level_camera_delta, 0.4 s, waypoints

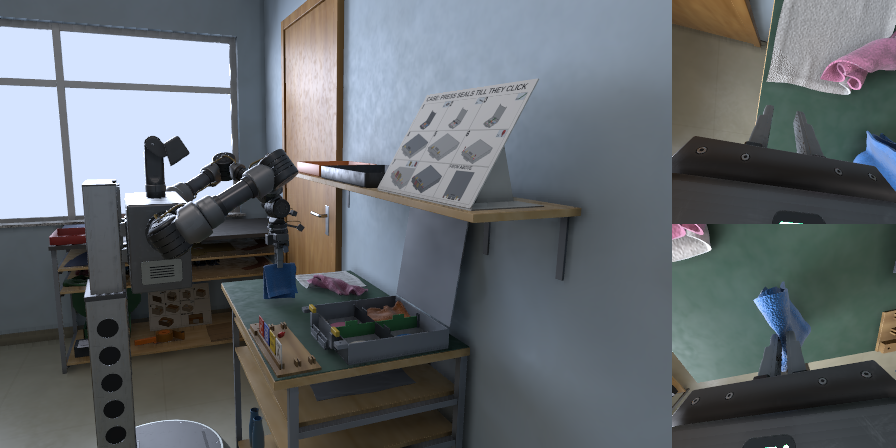R -206 457 1747, 2 100 -5, 40 -5 -91, 9. L -214 462 2023, 24 97 5, 34 -4 -94, 30. Base. Camera 1381, 0 17 99, 100 -1 0

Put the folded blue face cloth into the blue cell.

R504497497500497500499 L500500500
